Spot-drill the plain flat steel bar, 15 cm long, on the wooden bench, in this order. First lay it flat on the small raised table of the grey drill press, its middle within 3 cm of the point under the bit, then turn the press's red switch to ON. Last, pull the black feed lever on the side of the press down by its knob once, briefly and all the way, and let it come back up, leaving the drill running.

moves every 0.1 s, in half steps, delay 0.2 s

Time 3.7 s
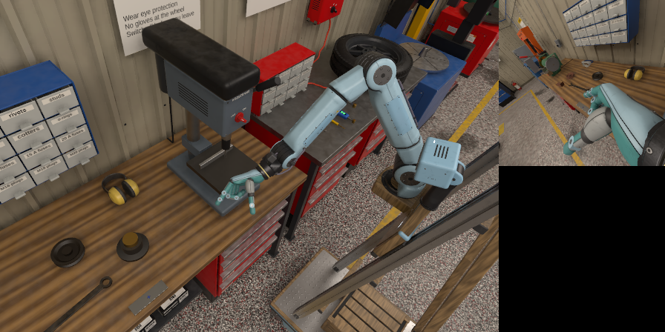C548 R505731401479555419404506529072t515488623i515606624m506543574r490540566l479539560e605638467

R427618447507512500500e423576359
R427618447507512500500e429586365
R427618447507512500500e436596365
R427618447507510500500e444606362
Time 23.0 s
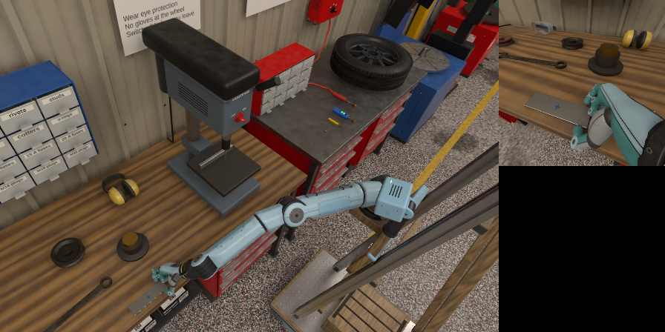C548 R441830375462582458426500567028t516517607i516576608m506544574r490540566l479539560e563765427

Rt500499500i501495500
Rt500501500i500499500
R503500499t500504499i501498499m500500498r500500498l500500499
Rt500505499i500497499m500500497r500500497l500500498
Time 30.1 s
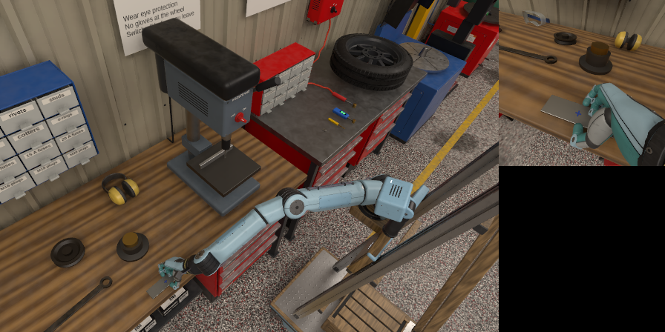C548 R446830382467588465427500568024t517519607i517573608m506543569r490541562l478540556e562757431

hold
Rt500510497i501490496r500500498
hold
Rt501511497i502489496m500501499l501500499
R502500501
Rt501513497i502488496m500500499r500501499l500500499
R502496501
R502486504t501514496i502487495m500500499r500501498l500500499
R506474506
R509452512501500503500m500501498l500501498
R513430517501500505500t501515495i502486494m500501497r500500498
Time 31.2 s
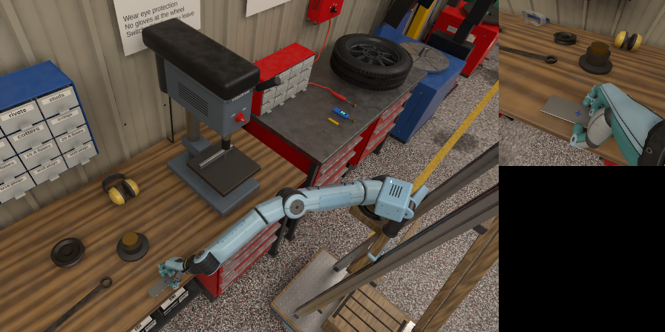C548 R447830382467588465427500569024t517519607i517573608m506544566r490542558l478540553e562756432

R519412530503500506500t501517494i502484493
R525402540503502506500t501518494i503483493
R535398555503502506500t501519493
R542402567503500506500i503482492e529376557
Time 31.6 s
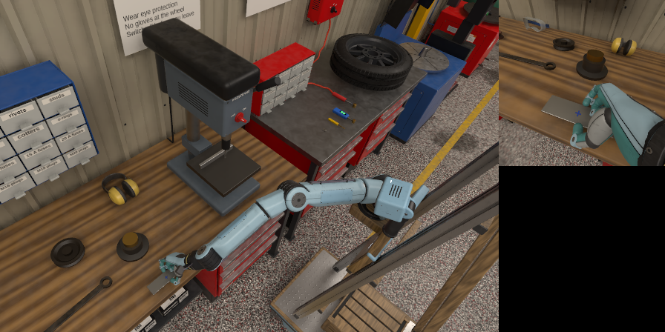C548 R448822384466587466427498568025t517519607i516573608m506545564r490542557l478541552e563748435

R551410583503500506500r499501499
R560418596503500506500
R565426606503500506500
R570430613505500508500
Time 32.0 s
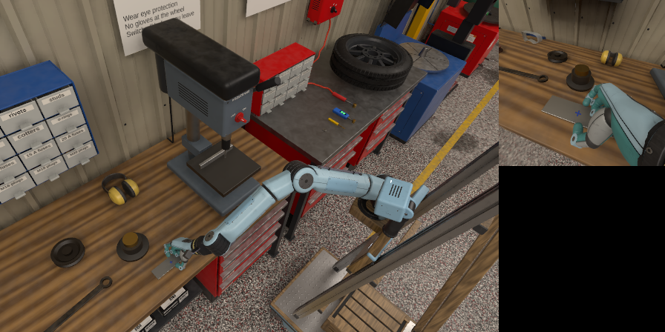C548 R453807394462587468428494569024t517520608i516573608m506545563r490543556l478541552e567729444

R571434616505500508500
R572434617503500506500
R572434617503500506500
R572436617503500506500
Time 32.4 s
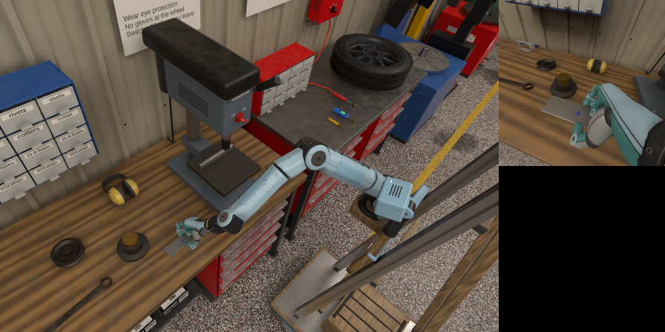C548 R463796411458586469428489569024t517520608i516573608m506545563r489543556l478541551e576710455

R573440615503500506500
R575446616
R580456617
R582468616498502499500
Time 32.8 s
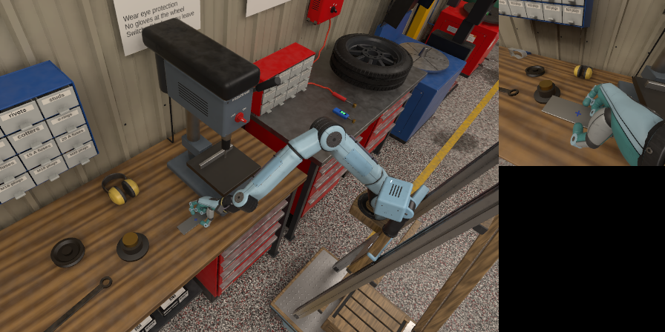C548 R474786430455584471429485568024t517520608i516573608m506545563r489543556l478541551e588695465

R587480616495502497500
R590490616494500494500
R593496618492500493500
R594500616493500491500
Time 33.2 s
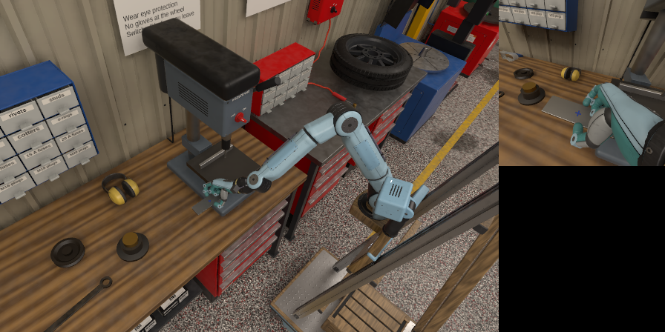C548 R488781451454584470429486569024t517520608i516573608m506545563r489543556l478541551e604683476

R591502614493500491500
R584506613493500491500
R573508608493500491500
R559510600493500491500
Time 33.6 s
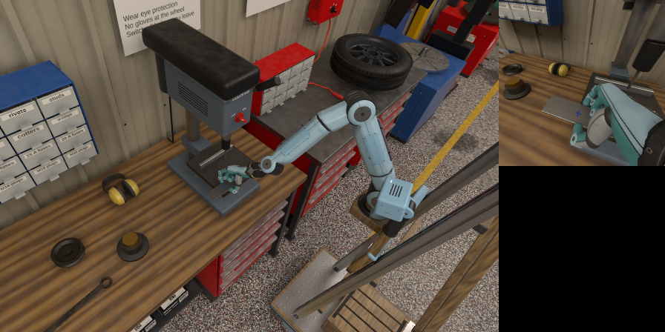C548 R501781467457584467429491569024t517520608i516573608m506545563r489543556l478541551e614678482

R544510587492500493500
R528508570494500494500
R516506551496500495500
R508504533
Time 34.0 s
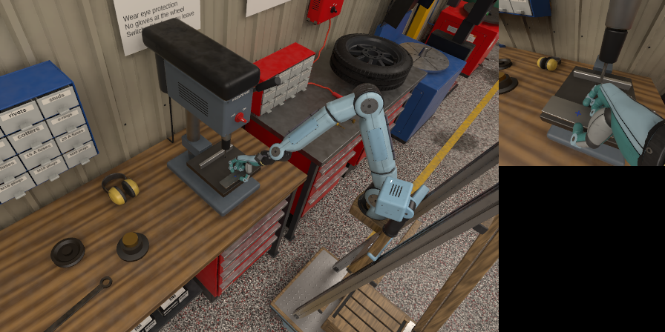C548 R511783484461585464428497570024t517520608i516573608m506545563r489543556l478541551e623677492

hold
R502498508498500499500
hold
hold
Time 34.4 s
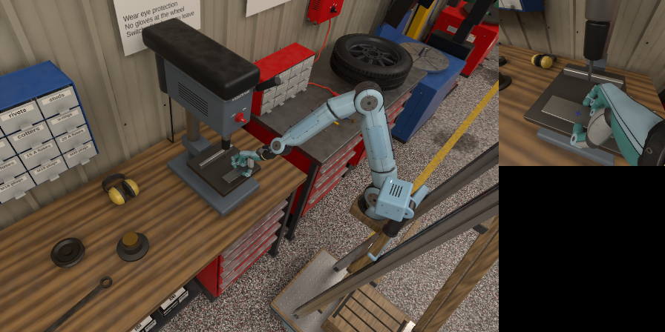C548 R513784490463585462428500570024t517520608i516573608m506545563r489543556l478541551e623677494

hold
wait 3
R499498497
hold
hold
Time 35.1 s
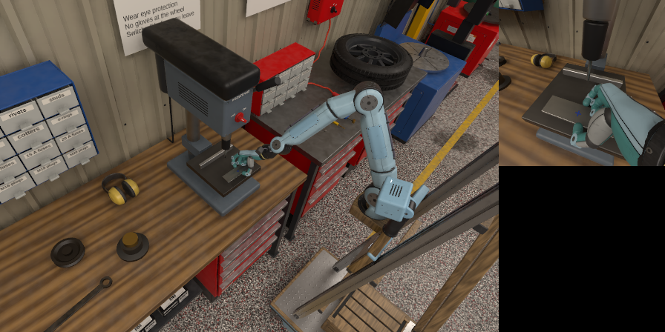C548 R513784490463585462428500570024t517520608i516573608m506545563r489543556l478541551e623677494

hold
hold
R498496503
R493496508
R483498518
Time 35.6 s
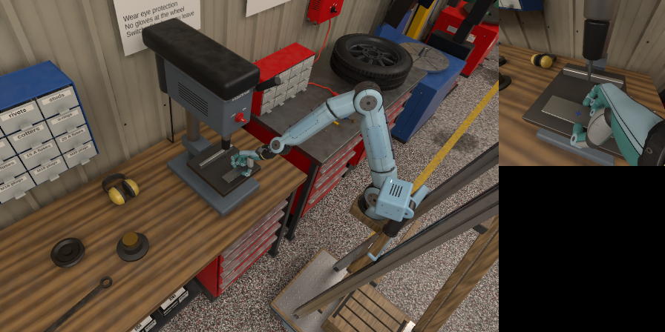C548 R512784490463585462428500570024t517520608i516573608m506545563r489543556l478541551e623677494

R473500526
R464502537
R458502543
R457506545
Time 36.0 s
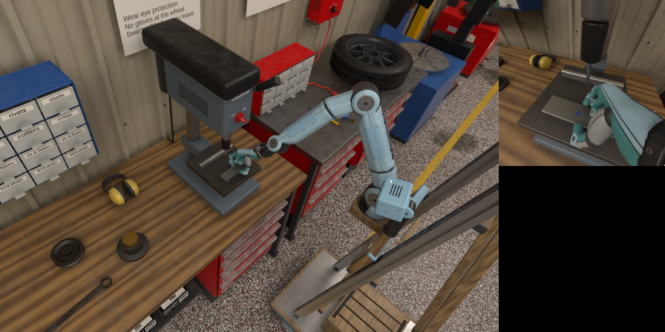C548 R509785493463585462428500570024t517520608i516573608m506545563r489543556l478541551e621679495

R461508538503500499500
R471510529
R481512521
R488510512
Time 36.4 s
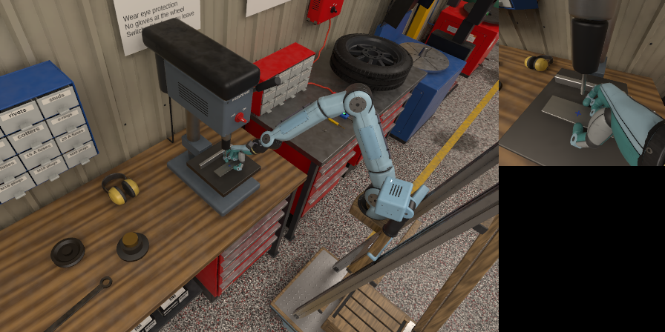C548 R502786500464585462428500570024t517520608i516573608m506545563r489543556l478541551e616682497

R496510507
R498504503
R502502501
hold
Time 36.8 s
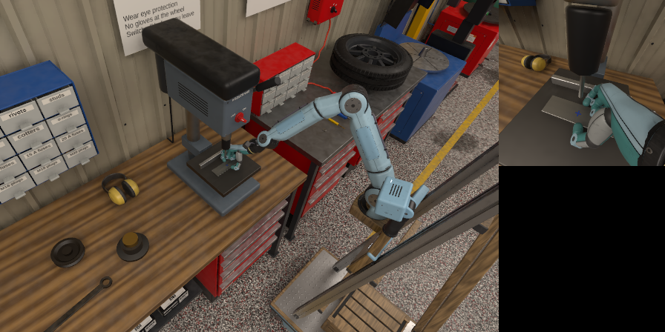C548 R500789502464585463428500570024t517520608i516573608m506545563r489543556l478541551e613684498

Rt500519493i504481492l500500499
hold
hold
hold
R501496498
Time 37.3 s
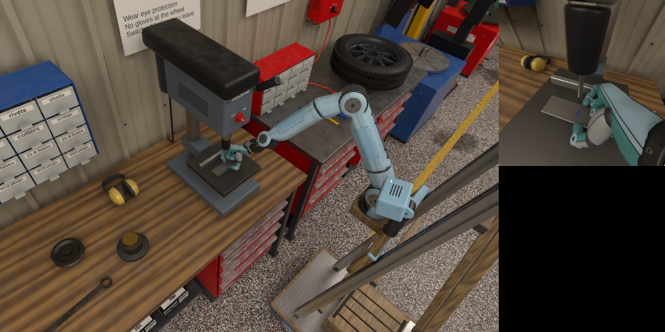C548 R500789502463585463428500570024t517520608i518573609m506545563r489543556l478542551e613685499

hold
hold
hold
hold
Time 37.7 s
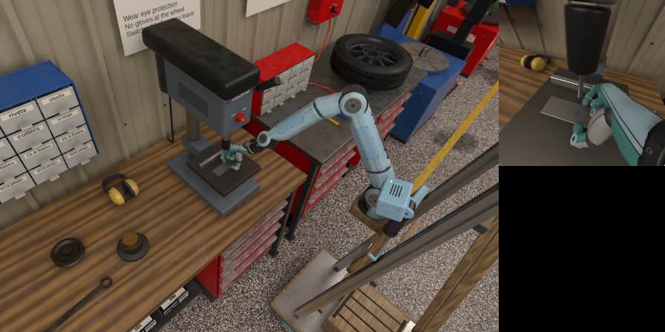C548 R500789502464585463428500570024t517520608i518573609m506545563r489543556l478541551e613684498

hold
hold
hold
Rt502518494
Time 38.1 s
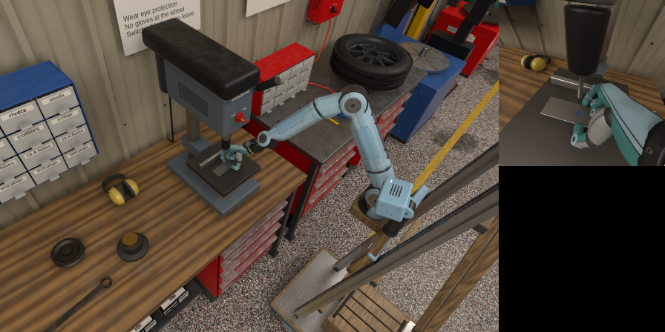C548 R500789502464585463428500570024t516520607i518573609m506545563r489543556l478541551e613684498

R501500498501500498500t500509497i500491496
R501502498504500498500t500499500i500500501
Ri500501500
R502502497504500498500t500499500
R501502498502500497500t500499500i500502500
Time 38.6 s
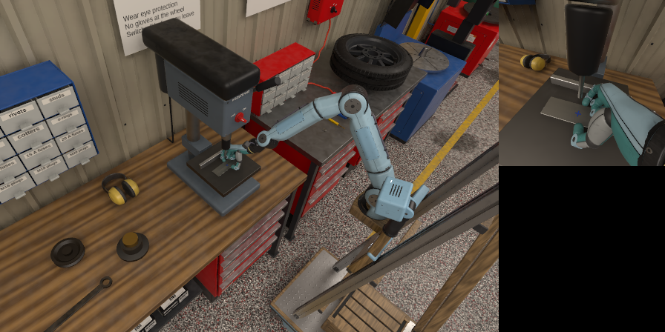C548 R500789502464586464428500570025t516519607i518573609m506545563r489543556l478541551e612684497

R501500498502500497500t499498500i500502500
R501496498t497495501i499506500m500500501r500499501l500500501
R504492498i499504499m500499505r500498505l501499504
R508484495t498496500i498502499m500500506l501497504
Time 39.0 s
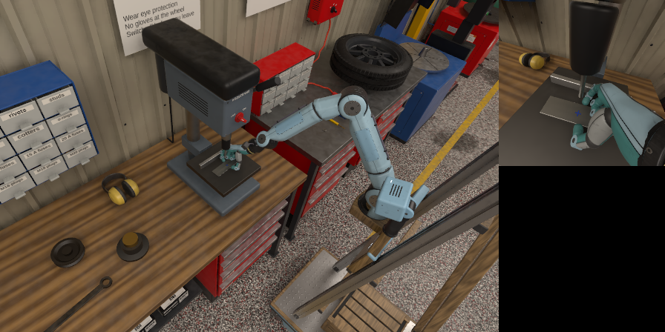C548 R500789502466587465428500570028t516517607i518575609m506545563r489543556l477541551e612684494

R512478491t500498499m500500506r500499507l501499504
R526472480t502501499m500500505
R539470465501500503500t502502499m500499504r500499504l501500502
R555470446501502505500i500499500m500499503r500500502
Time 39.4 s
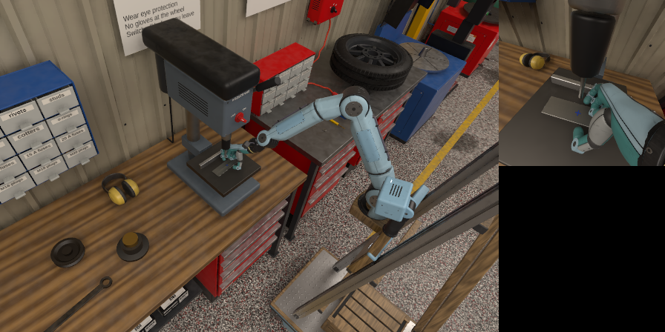C548 R502786501466587465428500570033t514514607i516579608m506545571r490541563l478540556e613681491

R569470434502504508500t501501500r500500502l500500502
R576470422503506511500m500500501l500500502
R577472420505506512500
R564478431505506512500l501500501
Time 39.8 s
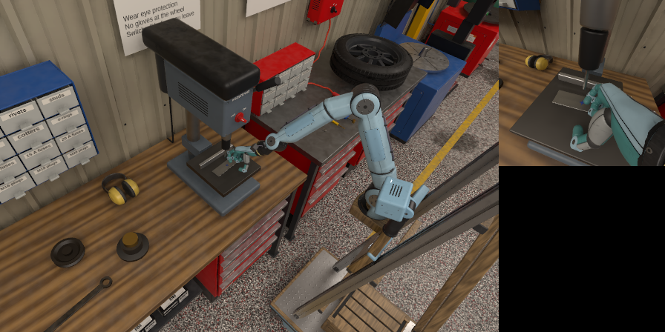C548 R510782494463586466429498571030t516516607i516578608m506544574r490541566l478539558e620677490

R548484450l501500501
R529490471501502505500
hold
hold
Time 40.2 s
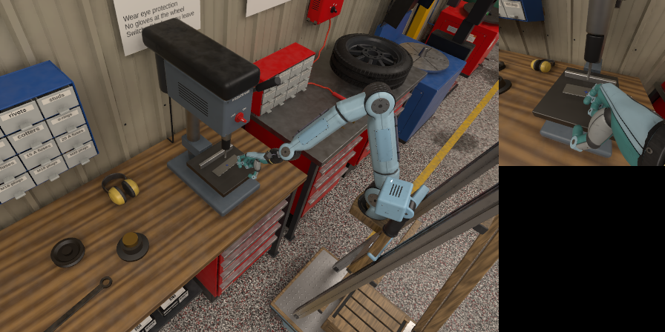C548 R519779484457585469432492573030t516516607i516578608m506544574r490541566l479539559e629672486

hold
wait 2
R501488498e500490493
R502474497e499474486
R502454497e503456476
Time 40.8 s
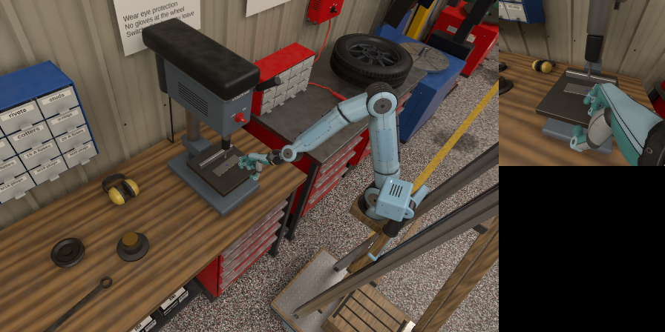C548 R520779483456584469432491573030t516516607i516578608m506544574r490541566l479539559e630672485

R504438498e506444471
R503432499e507440472
R501434498e506440478
R501438498e503444483
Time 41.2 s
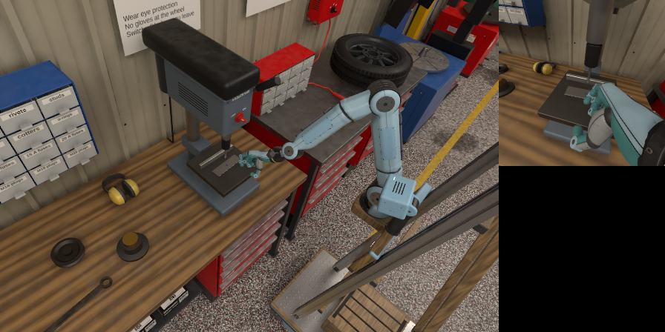C548 R520773482456584469432491573030t516516607i516578608m506544574r490541566l479539559e630666482

R500442500e501446487
R500450500e496448491
R500464500e490456497
hold
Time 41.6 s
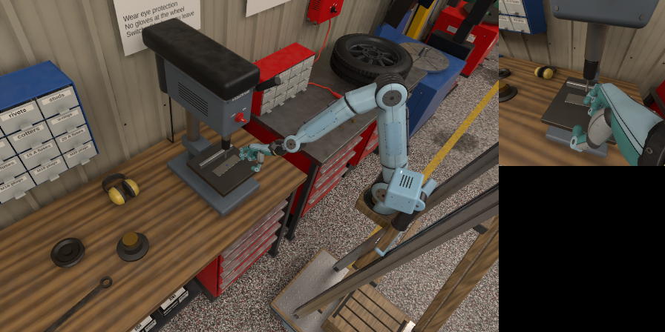C548 R520762482456584469432491573030t516516607i516578608m506544574r490541566l479539559e631655478

hold
hold
hold
hold
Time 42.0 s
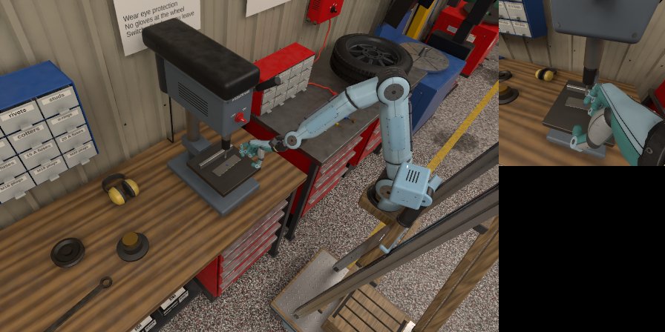C548 R520759482456584469432491573030t516516607i516578608m506544574r490541566l479539559e630652478

Rt501499503i500503505m500500504
Rt502492512i501512514m499502521
Rt501482516i502522516m498523542
Rt496477512i504522509m500555544
Rt499482504i506510502m501553527
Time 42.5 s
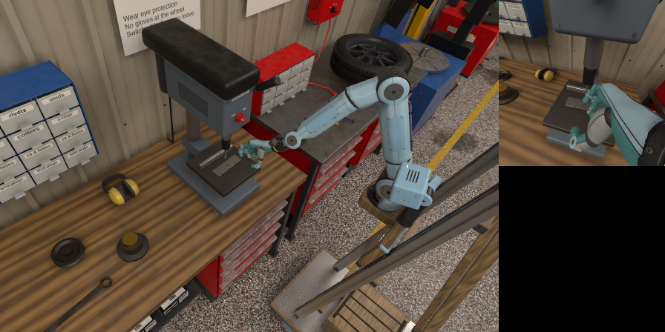C548 R520759483456584469432491573040t518511616i516587619m506544589r490541566l479539559e630651478

Rt499490499i506504499m502536508
Rt500496499m501516500
hold
Ri500501500m500504499
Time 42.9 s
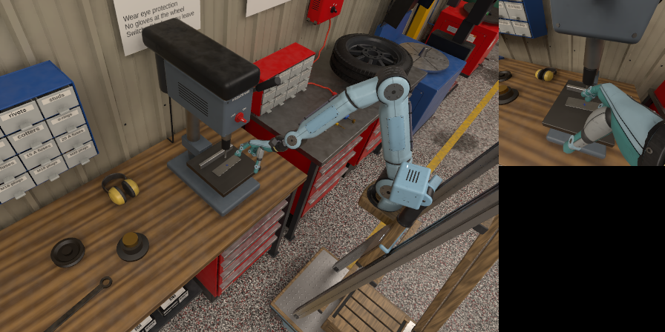C548 R520759483456584469432491573096t516489623i523604624m506601626r490541566l479539559e630651478

R501496498t500506501i500493501m500498499
R500494496502504501500t500510502i500489502m500494500
R500488493504508505500t500511501i500488501m500491500
R495480488509514508500t500511500i500489500m500490500
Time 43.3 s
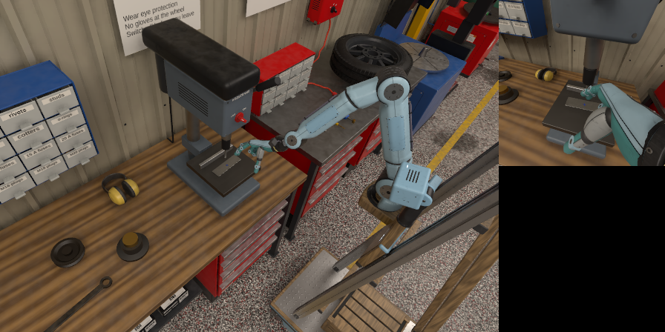C548 R520759483456584469432491573096t515492624i524601625m506604625r490541566l479539559e630651478

R492472482513518513500t500510500i500490500m500489500
R489462475517526515500t500510500i500490500m500489500
R488456470520532517500t500510500i500490500m500489500
R487452467524536519500t500511500i500489500m500489500
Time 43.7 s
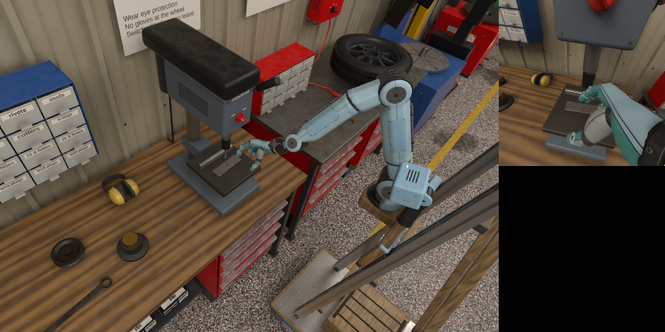C548 R518755481449583479440483578065t515507625i524585626m506589625r490541566l479539559e630650471

R485452466526538520500t500510500i500489500m500489500
R485452466524538521500t500509500i500489500m500489500
R484452465524538521500t500509500i500495500m500489500
R484450465524538521500t500503500i500496500m500495500
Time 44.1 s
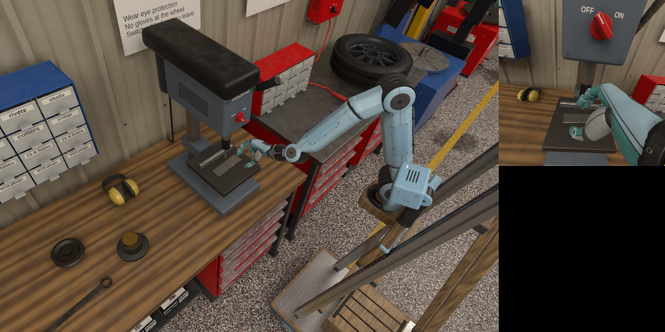C548 R516748477439579498456469585042t515518625i524573626m506577625r490541566l479539559e628650465

R485450466524538521500t500504500m500495500
R488448470524538521500t500504499i500496499m500498499
R493444477524538521500t500501500i500499500m500499500
R499438486524538521500t500501500i500499500
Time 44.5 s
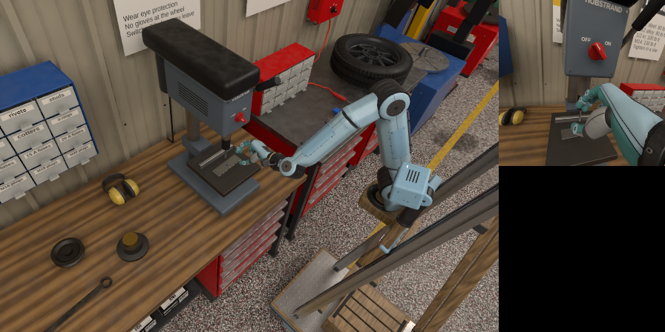C548 R512739472432569524482452586027t515525625i524567625m506568625r490541566l479539559e620653458

R506432497524538521500t500508498i499497499m500496499r500500498l500500499
R515426509524538521500t500501500i500501500m500499500r501500500l500500501
R522420518524538521500l500500501
R525418524524538521500r500500501
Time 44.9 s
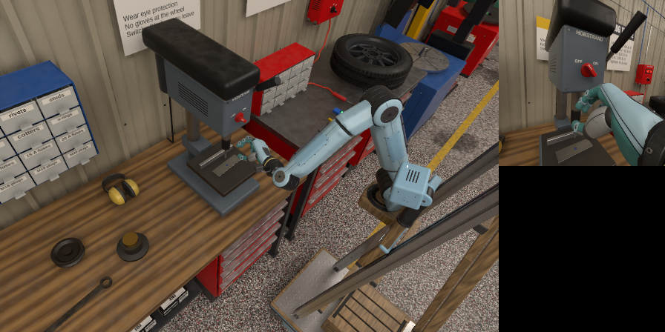C548 R512730472432558544502442581020t515530624i523564625m506566625r490541565l479539559e616655454

R526418527524538521500
R522424529523534520500
R517432531521528519500
R508446533519520518500
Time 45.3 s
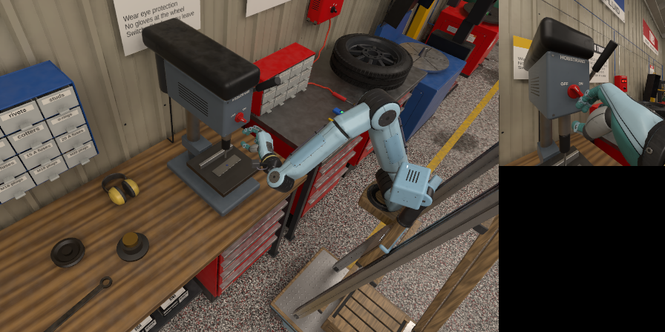C548 R516715477438542566528433569025t515527624i524567625m506567625r490541566l479539560e613657451

R497460533516512516500
R488476537514502515500
R481486535511496513500
R481494533507492511500
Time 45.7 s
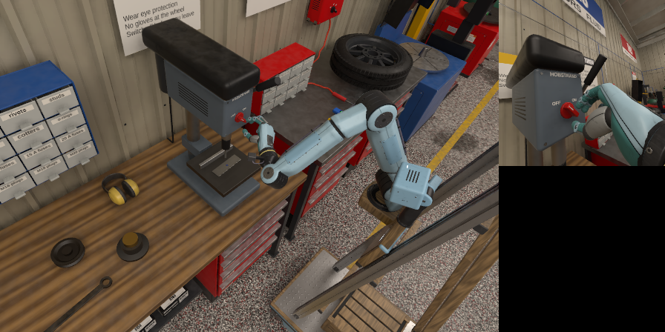C548 R517708482441531575539430560025t515527624i524567625m506567625r490541566l479539560e612658451

R482498527506492510500
R488498521
R493500512502494504500
R496498507
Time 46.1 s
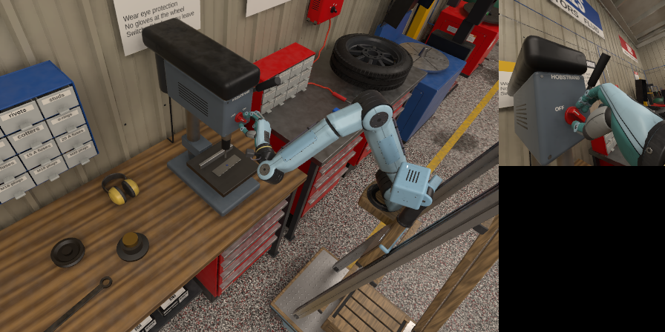C548 R513707487437524574541430558025t515527624i524567625m506567625r490541566l479539560e610659453

hold
hold
hold
hold
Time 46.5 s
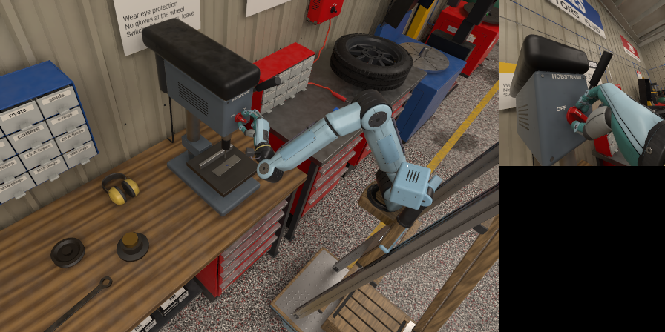C548 R512707488435523572541430559025t515527624i524567625m506567625r490541566l479539560e609659454

hold
R502498501
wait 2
R503498502499502502500t500503500i500498500m500498500
Rt500506500i500495500m500496500
R502500501498502503500i500495500m500495500
Rt500505500i499500500m500495500
R500500500498500503500t500500499i500501500m500495500
R500500500496500502500m500495500
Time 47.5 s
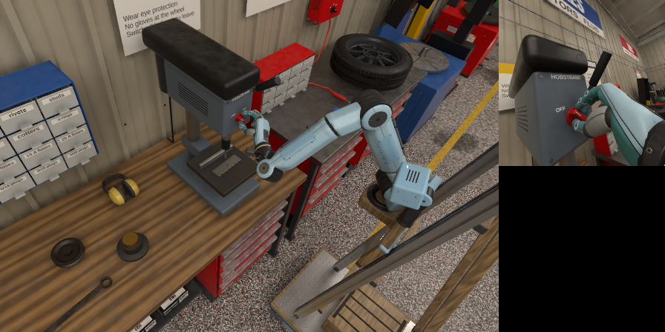C548 R513707488435522573542431558017t515531625i524565626m506562625r490541566l479539560e609660454

R502498501496500502500t500499500m500495500
R502498501494502506500t500499500m500495500
R502500501488504512500t500505499i499495499m500497499r500500499l500500499
R500500500481506521500t502518494i498490497m499492495r500500497l500500497
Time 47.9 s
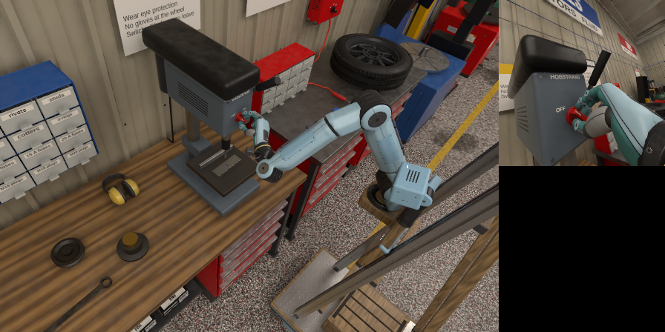C548 R513707488435522573543432559015t515531624i524565626m506558626r490541566l479539560e609660454

R500500500469510533500t503529488i498484494m499487492l501500497
R500500500458514547500t504530487i497483494m499485491r500500497
R500500500445518561500t505530487i497482494m499484492r500500497l501501497
R500500500436522569500i497484494m499484491
